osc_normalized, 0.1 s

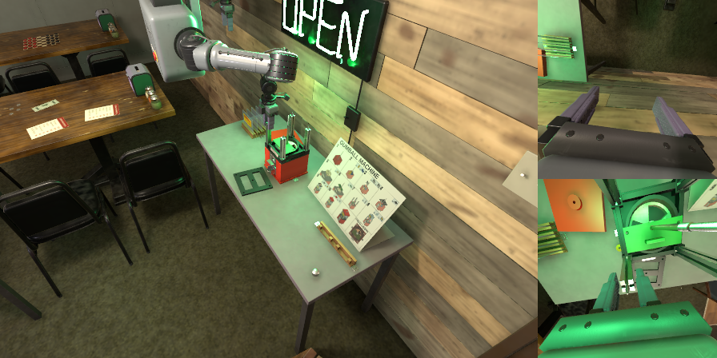R 327 -248 995, 0 0 -100, 9 -100 0, 31. L 395 506 1212, 0 0 -100, 0 100 0, 94. Base. Camera -184 -1399 1854, 29 66 -70, 91 -41 0

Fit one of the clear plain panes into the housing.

[0.000, -0.003, 0.038, 0.000, 0.000, 0.000, 0.33, 0.000, 0.000, 0.000, 0.000, 0.000, 0.000, -1.00, 0.000, 0.000, 0.000]
